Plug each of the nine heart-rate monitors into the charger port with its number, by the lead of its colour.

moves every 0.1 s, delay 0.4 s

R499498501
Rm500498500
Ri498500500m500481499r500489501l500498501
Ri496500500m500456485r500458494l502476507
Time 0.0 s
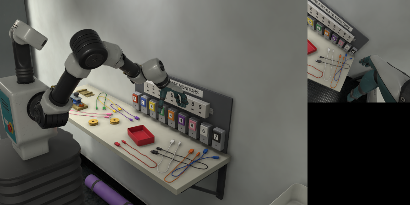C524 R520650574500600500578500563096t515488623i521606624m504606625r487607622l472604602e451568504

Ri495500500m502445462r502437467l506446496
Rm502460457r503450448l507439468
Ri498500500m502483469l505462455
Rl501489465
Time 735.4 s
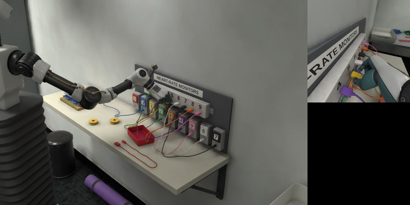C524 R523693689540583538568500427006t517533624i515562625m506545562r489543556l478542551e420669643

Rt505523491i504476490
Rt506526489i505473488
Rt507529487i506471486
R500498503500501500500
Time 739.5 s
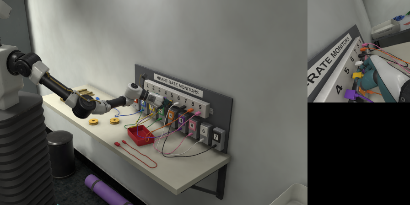C524 R524694689570546555561502421003t511536623i515563625m506545562r489543556l478542551e415676632

R503497507
R504494507501500499500
R504492507t508527488
R504492507
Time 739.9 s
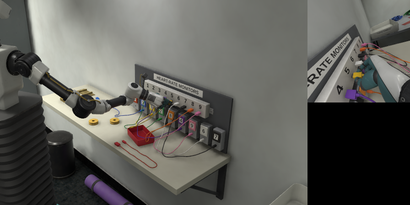C524 R525694690570546554560503420003t511537622i515564625m506545562r489543556l478542551e414676634

R505494507
R505497507501500498500
R505499507
hold
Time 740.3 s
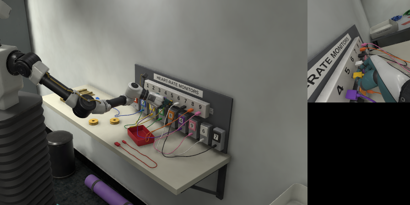C524 R525694690571546554559503420002t510538622i515564626m506545562r489543556l478542551e415676634

R504498507
R504497508
R504496508
hold
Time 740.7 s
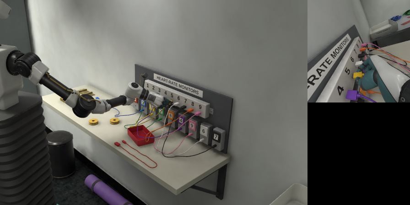C524 R525694690571545553559503419002t509538622i515564626m506545562r489543556l478542551e415676635

hold
R502494509
R501492510
R501493511
R501495510
R502498510
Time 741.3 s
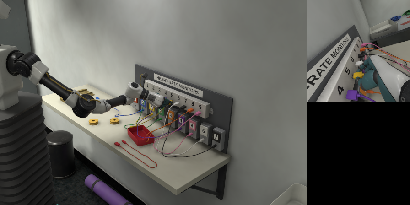C524 R525694690571545553559503419002t509538622i515564626m506545562r489543556l478542551e415676635

R502499510
R502497509501499499500
R503495509
R504493508
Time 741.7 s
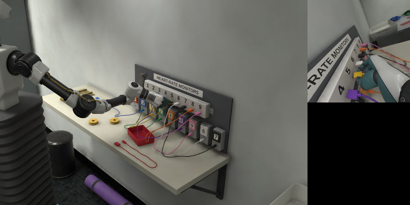C524 R525694690571546553558503419001t509539621i515566626m506545562r489543556l478542551e414677635

R504492508
R504494508
R504497508
R504499508
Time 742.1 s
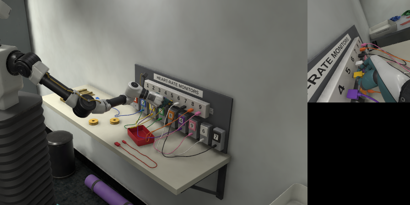C524 R525694690572546553558503419001t509540621i515566626m506545562r489543556l478542551e414677636

R504500508
R503498508
R503496509
hold
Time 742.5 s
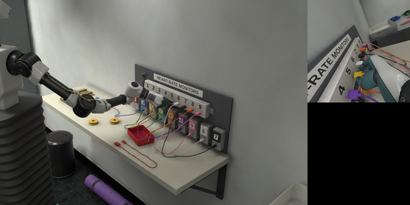C524 R525693690571546553558503419001t509540621i515566626m506545562r489543556l478542551e415676636

hold
R502494510
R501492511
R501494512
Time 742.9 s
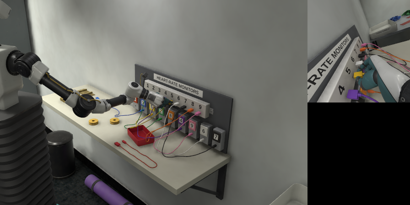C524 R525694690572546553558503419001t509540621i515566626m506545562r489543556l478542551e414677636

R501496511
R501498511
R501498511
R502497510
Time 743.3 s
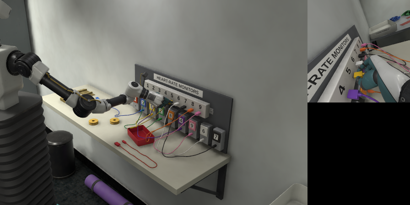C524 R525693691572546553558503418001t509540621i515567626m506545562r489543556l478542551e414677636

R503495510
R503493509
R504492509
R504494509
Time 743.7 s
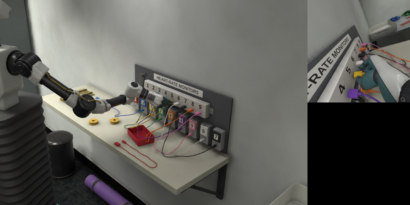C524 R525694691572546552558503418000t509541621i514568626m506545562r489543556l478542551e414677637

R503496509
R503499509
R503499509
hold
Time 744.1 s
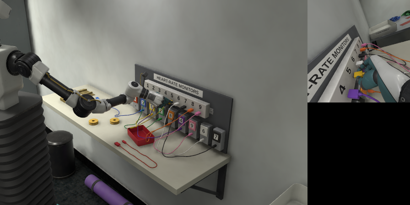C524 R525693691572546552558503418000t509541621i515567626m506545562r489543556l478542551e414677637

R503496510
hold
hold
hold
